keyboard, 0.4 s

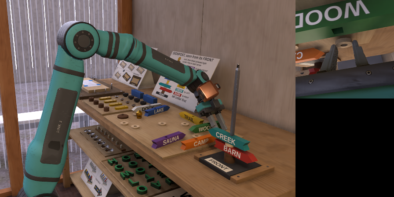R 301 433 1171, 37 75 -55, 83 0 56, 32. Camera 1288, 0 26 97, 100 -1 0

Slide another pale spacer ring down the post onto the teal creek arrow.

> a3 r97 s34 x32
